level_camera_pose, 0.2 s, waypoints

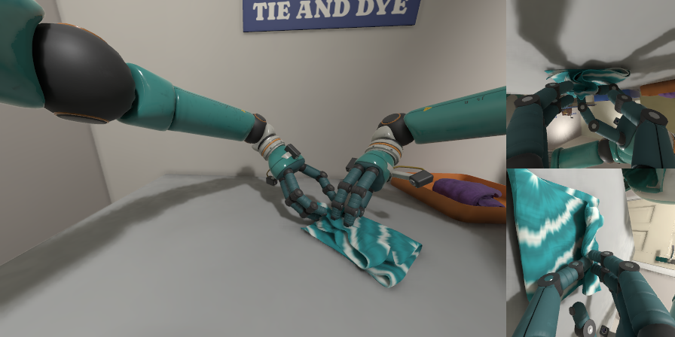R 165 173 266, -63 61 -47, -49 -79 -37, 0, tips 0 -8 146, 12 5 147, -12 5 148. L 142 165 303, 61 58 -54, 73 -13 67, 50, tips 0 34 145, 12 -33 146, -12 -33 146. Base. Head 6 17. Camera 207, 0 29 96, 100 0 0
R541543317437561453451421463000t500500500i500500500m500500500 L536541326561558446573487567050t500500500i500500500m500500500 B500500500 E500500

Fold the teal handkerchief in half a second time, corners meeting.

R541543316t500513494i500489495m500489495 L536542326561558446573487567050t500499500
